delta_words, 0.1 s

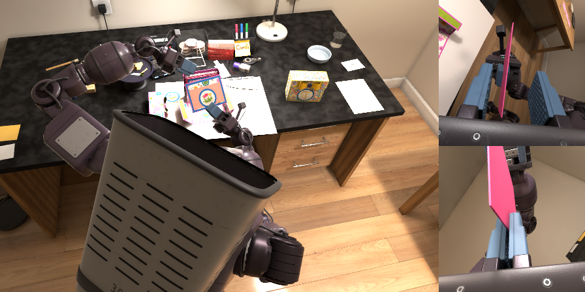R 5 919 868, -72 -62 33, -31 70 64, 1. L -73 809 949, 89 46 -9, 30 -71 -64, 43. Camera 1843, 3 80 60, 100 -4 0

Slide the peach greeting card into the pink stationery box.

R right 0 tipaway 0 close 1 L right 6 down 5 near 2 close 4
